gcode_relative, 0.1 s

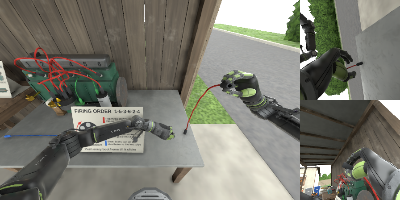R 398 -268 488, -13 99 4, 50 3 87, 14, tips 15 32 124, 23 60 126, 6 61 125, -10 43 56, -22 42 51. L 442 -111 122, 56 -53 -64, 69 73 0, 34, tips 15 -22 124, 23 -71 125, 6 -71 126, -10 -40 66, -22 -39 60. Base. Head 0 41. Camera 107 -3 678, 75 0 -66, 0 -100 0

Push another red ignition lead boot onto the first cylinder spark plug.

T1 G91 G1 X0.1 Y0.1 Z0.4 A0.0 B0.0 C0.0 S0.1
T2 G91 G1 X0.0 Y0.0 Z0.0 A0.0 B0.0 C0.0 S34.1
